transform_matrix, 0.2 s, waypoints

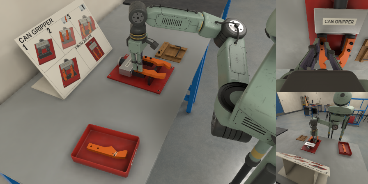R 679 -109 82, 0 0 -100, 24 -97 0, 14. Base. Camera 185 507 712, 44 -55 -71, -79 -62 -2
matrix: 0.971 0.239 -0.001 0.679 0.239 -0.971 0.000 -0.109 -0.001 0.000 -1.000 0.082; gripper: 0.014
base: 0.000 0.000 0.000

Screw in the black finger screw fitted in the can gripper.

matrix: 0.721 0.693 -0.001 0.680 0.693 -0.721 0.000 -0.112 -0.001 -0.001 -1.000 0.082
